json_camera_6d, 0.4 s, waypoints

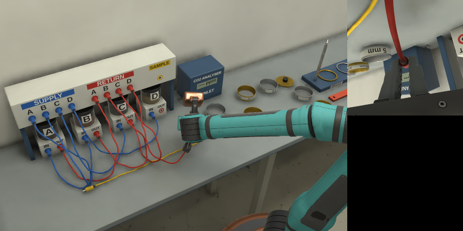R 75 22 1430, 5 -8 100, -100 -5 5, 12. Camera 1056, 1 -74 -67
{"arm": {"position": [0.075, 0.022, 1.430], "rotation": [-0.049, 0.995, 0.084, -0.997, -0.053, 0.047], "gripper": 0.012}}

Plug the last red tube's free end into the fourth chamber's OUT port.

{"arm": {"position": [-0.013, 0.001, 1.490], "rotation": [0.274, 0.952, 0.137, -0.886, 0.305, -0.350], "gripper": 0.000}}
